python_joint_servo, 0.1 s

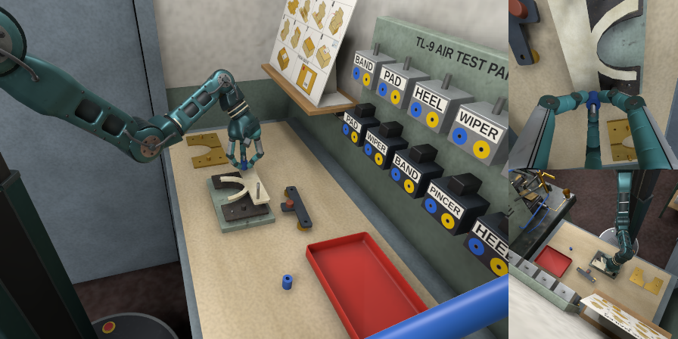R joints -52 34 78 -38 -95 -118, 441 346 101, 0 -1 -100, -94 34 0, 17, tips 0 -17 152, 14 8 152, -15 8 152. Torso joints 749. Base. Camera 519 -482 655, -5 82 -57, 100 7 1
arm.servo_j([-0.900, 0.585, 1.363, -0.660, -1.666, -2.063])
arm.gripper.move(0.017)
arm.move_thumb(0.000, -0.017, 0.152)
arm.move_index(0.014, 0.008, 0.152)
arm.move_middle(-0.015, 0.008, 0.152)
torso.move(0.749)
base.move(0.000, 0.000, 0.000)

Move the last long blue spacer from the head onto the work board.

arm.servo_j([-0.900, 0.609, 1.421, -0.667, -1.729, -2.113])
arm.gripper.move(0.003)
arm.move_thumb(0.000, -0.013, 0.150)
arm.move_index(0.008, 0.005, 0.149)
arm.move_middle(-0.009, 0.005, 0.149)
